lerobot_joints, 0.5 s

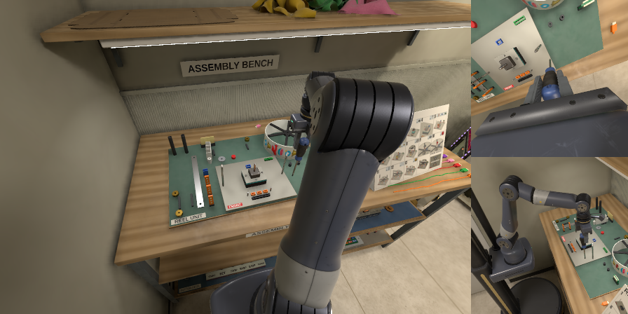R joints 29 29 72 0 79 -20, 477 -230 234, 0 0 -100, -15 -99 0, 31. Torso joints 519. Base. Camera 20 133 688, 69 -18 -70, -25 -97 0
{"j1.pos": 28.8, "j2.pos": 28.7, "j3.pos": 71.7, "j4.pos": -0.1, "j5.pos": 79.2, "j6.pos": -20.4, "grip.pos": 28, "t1.pos": 519.0, "forward.pos": 0.0, "left.pos": 0.0, "turn_left.pos": 0.0}

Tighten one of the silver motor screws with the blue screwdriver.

{"j1.pos": 24.9, "j2.pos": 27.4, "j3.pos": 72.4, "j4.pos": -0.4, "j5.pos": 79.7, "j6.pos": -60.1, "grip.pos": 20, "t1.pos": 519.0, "forward.pos": 0.0, "left.pos": -0.1, "turn_left.pos": 0.0}
